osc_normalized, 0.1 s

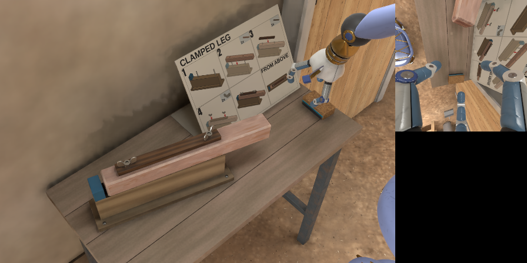R 531 -6 252, 34 0 -94, 79 -53 29, 85, tips 0 -51 147, 44 25 147, -44 26 147. Base. Camera 76 853 1153, 47 -45 -76, -70 -71 -1

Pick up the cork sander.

[0.003, -0.033, -0.028, -0.070, -0.017, 0.145, -0.21, 0.000, 0.000, 0.000, 0.000, 0.000, 0.000, 0.000, 0.000, 0.000, 0.000, 0.000, 0.000]
